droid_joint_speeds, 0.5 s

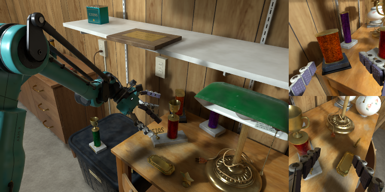R joints -24 30 134 -52 91 91, 577 -152 143, 30 -73 -61, -92 -38 0, 81. L joints 3 59 140 76 58 -82, 792 8 99, 58 -79 -20, -81 -59 0, 103. Torso joints 14. Camera 63 -593 658, 63 60 -49, 69 -72 0

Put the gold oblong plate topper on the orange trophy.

[0.03, 0.25, 0.08, 0.03, 0.34, 0.25, 0.30, 0.01, 0.02, 0.00, 0.00, -0.01, -0.01, 0.11, 0.000]
